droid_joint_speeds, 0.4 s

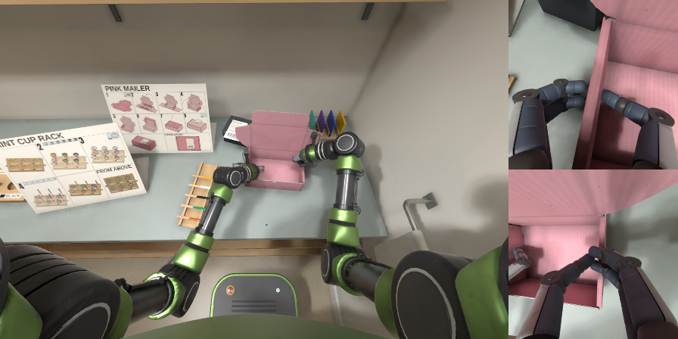R joints 10 10 104 51 -98 88, 579 -193 90, 34 14 -93, 2 -99 -14, 0, tips 0 -6 145, 12 2 146, -12 2 146. L joints -20 2 97 30 -52 86, 603 27 20, 67 4 -74, 2 -100 -3, 18, tips 0 18 130, 12 -17 131, -12 -18 130. Torso joints 629. Base. Head 0 58. Camera 102 -1 800, 53 0 -85, 0 -100 0

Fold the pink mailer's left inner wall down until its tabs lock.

[0.00, 0.00, 0.00, 0.00, 0.00, 0.00, 1.00, 0.000, 0.000, 0.000, 0.000, 0.000, 0.000, 0.000, 0.000, 0.000, 0.00, 0.00, 0.00, -0.06, -0.02, 0.01, 0.91, 0.000, 0.000, 0.000, 0.000, 0.016, 0.000, 0.000, 0.017, 0.000, 0.000, 0.000, 0.000, 0.000, 0.00, 0.00]
